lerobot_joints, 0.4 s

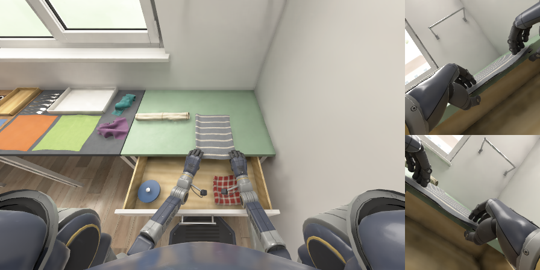R joints -15 -20 7 75 1 33 1, 449 -162 797, 78 10 -62, 62 9 78, 30, tips 15 23 124, 21 68 126, 4 69 126, -12 68 122, -28 70 109. L joints -1 -13 -23 70 6 30 -10, 452 11 797, 73 -27 -63, -59 21 -78, 30, tips 15 -23 124, 21 -68 126, 4 -68 126, -12 -68 121, -28 -70 109. Torso joints 645. Base. Head 0 54. Camera 104 0 1497, 58 0 -81, 0 -100 0
{"right_j1.pos": -15.0, "right_j2.pos": -19.9, "right_j3.pos": 7.0, "right_j4.pos": 75.5, "right_j5.pos": 1.5, "right_j6.pos": 32.7, "right_j7.pos": 0.7, "right_grip.pos": 32, "right_thumb_x.pos": 15.4, "right_thumb_y.pos": 23.0, "right_thumb_z.pos": 124.4, "right_index_x.pos": 21.0, "right_index_y.pos": 68.0, "right_index_z.pos": 125.6, "right_middle_x.pos": 4.3, "right_middle_y.pos": 68.7, "right_middle_z.pos": 125.9, "right_ring_x.pos": -12.4, "right_ring_y.pos": 68.1, "right_ring_z.pos": 121.8, "right_little_x.pos": -27.6, "right_little_y.pos": 69.9, "right_little_z.pos": 109.2, "left_j1.pos": -0.6, "left_j2.pos": -12.5, "left_j3.pos": -22.6, "left_j4.pos": 70.4, "left_j5.pos": 5.9, "left_j6.pos": 29.8, "left_j7.pos": -9.7, "left_grip.pos": 31, "left_thumb_x.pos": 15.2, "left_thumb_y.pos": -23.3, "left_thumb_z.pos": 124.3, "left_index_x.pos": 20.8, "left_index_y.pos": -68.0, "left_index_z.pos": 125.6, "left_middle_x.pos": 3.9, "left_middle_y.pos": -67.9, "left_middle_z.pos": 125.5, "left_ring_x.pos": -12.1, "left_ring_y.pos": -68.2, "left_ring_z.pos": 121.4, "left_little_x.pos": -27.8, "left_little_y.pos": -70.4, "left_little_z.pos": 109.3, "t1.pos": 645.3, "forward.pos": 0.0, "left.pos": 0.0, "turn_left.pos": 0.0, "pan.pos": 0.0, "tilt.pos": 54.3}

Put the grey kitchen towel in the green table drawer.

{"right_j1.pos": -15.1, "right_j2.pos": -19.6, "right_j3.pos": 7.1, "right_j4.pos": 76.0, "right_j5.pos": 1.4, "right_j6.pos": 31.8, "right_j7.pos": 0.8, "right_grip.pos": 18, "right_thumb_x.pos": 15.0, "right_thumb_y.pos": 30.3, "right_thumb_z.pos": 124.4, "right_index_x.pos": 21.0, "right_index_y.pos": 61.7, "right_index_z.pos": 125.6, "right_middle_x.pos": 4.3, "right_middle_y.pos": 62.3, "right_middle_z.pos": 124.9, "right_ring_x.pos": -12.4, "right_ring_y.pos": 62.7, "right_ring_z.pos": 121.8, "right_little_x.pos": -27.6, "right_little_y.pos": 64.5, "right_little_z.pos": 109.2, "left_j1.pos": -0.3, "left_j2.pos": -12.4, "left_j3.pos": -23.0, "left_j4.pos": 71.0, "left_j5.pos": 6.2, "left_j6.pos": 28.9, "left_j7.pos": -10.2, "left_grip.pos": 19, "left_thumb_x.pos": 15.2, "left_thumb_y.pos": -30.1, "left_thumb_z.pos": 124.4, "left_index_x.pos": 20.8, "left_index_y.pos": -62.6, "left_index_z.pos": 125.6, "left_middle_x.pos": 3.9, "left_middle_y.pos": -62.4, "left_middle_z.pos": 125.6, "left_ring_x.pos": -12.1, "left_ring_y.pos": -62.9, "left_ring_z.pos": 121.4, "left_little_x.pos": -27.9, "left_little_y.pos": -65.0, "left_little_z.pos": 109.3, "t1.pos": 645.3, "forward.pos": -0.1, "left.pos": 0.0, "turn_left.pos": 0.0, "pan.pos": 0.0, "tilt.pos": 54.3}
